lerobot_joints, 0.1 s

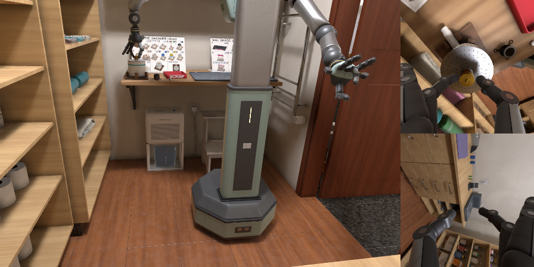R joints -41 24 -126 63 -4 -14 -58, -694 -149 1045, -92 25 -30, -32 -6 95, 44, tips 0 -31 145, 23 102 129, 0 30 147, -23 102 129. L joints 71 69 -82 59 -78 -1 133, 478 631 1013, 0 0 -100, -59 -80 0, 33, tips 0 26 145, 23 -100 131, 0 -24 147, -23 -98 133. Torso joints 914. Base. Camera -1508 470 1220, 92 -14 -37, -14 -99 4
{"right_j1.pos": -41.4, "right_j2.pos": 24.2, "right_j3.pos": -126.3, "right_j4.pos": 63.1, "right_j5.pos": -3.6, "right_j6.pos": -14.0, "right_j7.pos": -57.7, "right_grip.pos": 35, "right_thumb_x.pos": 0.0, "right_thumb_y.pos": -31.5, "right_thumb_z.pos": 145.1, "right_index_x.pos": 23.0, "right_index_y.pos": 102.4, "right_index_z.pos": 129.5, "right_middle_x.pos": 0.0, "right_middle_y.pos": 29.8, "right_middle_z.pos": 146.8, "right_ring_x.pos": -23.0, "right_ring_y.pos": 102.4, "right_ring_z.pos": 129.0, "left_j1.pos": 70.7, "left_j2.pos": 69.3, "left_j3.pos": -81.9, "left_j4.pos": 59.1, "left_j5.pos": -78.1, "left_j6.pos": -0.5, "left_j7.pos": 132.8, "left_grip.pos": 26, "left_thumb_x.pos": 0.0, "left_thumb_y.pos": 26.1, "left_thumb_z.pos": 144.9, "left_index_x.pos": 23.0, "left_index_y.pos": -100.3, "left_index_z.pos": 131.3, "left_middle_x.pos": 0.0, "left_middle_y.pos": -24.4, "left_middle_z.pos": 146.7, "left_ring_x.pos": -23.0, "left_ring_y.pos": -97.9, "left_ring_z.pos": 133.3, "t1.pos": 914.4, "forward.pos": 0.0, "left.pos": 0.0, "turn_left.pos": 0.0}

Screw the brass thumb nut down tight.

{"right_j1.pos": -41.4, "right_j2.pos": 24.2, "right_j3.pos": -126.3, "right_j4.pos": 63.1, "right_j5.pos": -3.6, "right_j6.pos": -14.0, "right_j7.pos": -57.7, "right_grip.pos": 35, "right_thumb_x.pos": 0.0, "right_thumb_y.pos": -32.4, "right_thumb_z.pos": 144.7, "right_index_x.pos": 23.0, "right_index_y.pos": 102.3, "right_index_z.pos": 129.5, "right_middle_x.pos": 0.0, "right_middle_y.pos": 29.6, "right_middle_z.pos": 146.2, "right_ring_x.pos": -23.0, "right_ring_y.pos": 101.9, "right_ring_z.pos": 129.5, "left_j1.pos": 69.1, "left_j2.pos": 69.2, "left_j3.pos": -79.3, "left_j4.pos": 58.7, "left_j5.pos": -78.7, "left_j6.pos": -1.4, "left_j7.pos": 147.8, "left_grip.pos": 20, "left_thumb_x.pos": 0.0, "left_thumb_y.pos": 21.6, "left_thumb_z.pos": 144.8, "left_index_x.pos": 23.0, "left_index_y.pos": -103.3, "left_index_z.pos": 128.4, "left_middle_x.pos": 0.0, "left_middle_y.pos": -19.4, "left_middle_z.pos": 146.7, "left_ring_x.pos": -23.0, "left_ring_y.pos": -102.2, "left_ring_z.pos": 129.0, "t1.pos": 914.4, "forward.pos": -0.1, "left.pos": 0.0, "turn_left.pos": 0.0}
